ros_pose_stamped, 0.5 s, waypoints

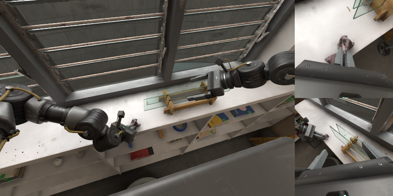R 436 -317 209, 45 65 -62, 82 -57 0, 110. L 417 -19 22, 48 -45 -75, -68 -73 0, 8. Base. Camera 123 -21 614, 61 -17 -78, -27 -96 0
right_pose: {position: {x: 0.4362, y: -0.3172, z: 0.2090}, orientation: {x: -0.796, y: -0.417, z: -0.389, w: 0.202}}
right_gripper: {position: 0.1096}
left_pose: {position: {x: 0.4170, y: -0.0189, z: 0.0217}, orientation: {x: 0.871, y: -0.346, z: 0.326, w: 0.127}}
left_gripper: {position: 0.0081}
base: {forward: 0.0000, left: 0.0000, turn_left: 0.000}

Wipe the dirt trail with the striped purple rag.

right_pose: {position: {x: 0.4374, y: -0.3182, z: 0.2084}, orientation: {x: -0.796, y: -0.417, z: -0.389, w: 0.202}}
right_gripper: {position: 0.1100}
left_pose: {position: {x: 0.4830, y: -0.0142, z: 0.0168}, orientation: {x: 0.885, y: -0.278, z: 0.357, w: 0.111}}
left_gripper: {position: 0.0054}
